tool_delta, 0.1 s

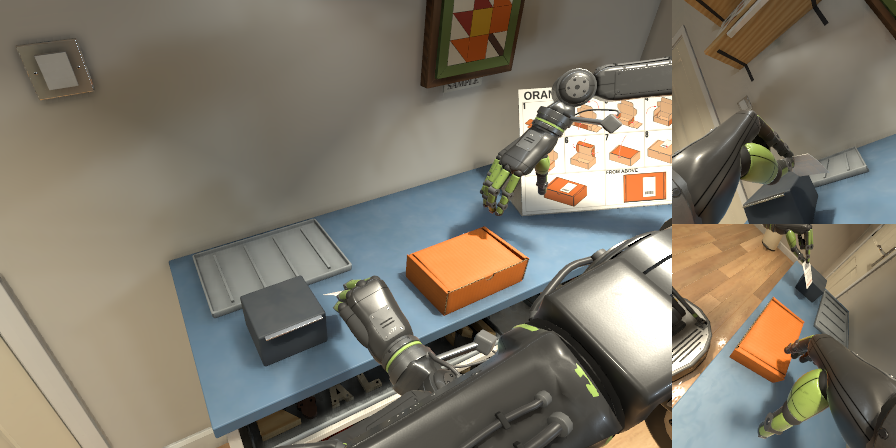R 352 479 742, 7 100 3, -90 8 -44, 96, tips 15 -12 123, 21 106 124, 4 106 126, -13 107 122, -28 104 102. L 12 488 497, -38 50 78, 36 85 -38, 0, tips 15 -40 124, 18 -49 125, 6 -45 62, -10 -43 56, -22 -42 50. Base. Camera 620, -2 58 82, 100 4 0

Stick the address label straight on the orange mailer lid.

R500500500t500500500i500500500m500500500r500500500l500500500 L553489519500500500500t504485494i502517492m500500500r500500500l501501501 B500500500
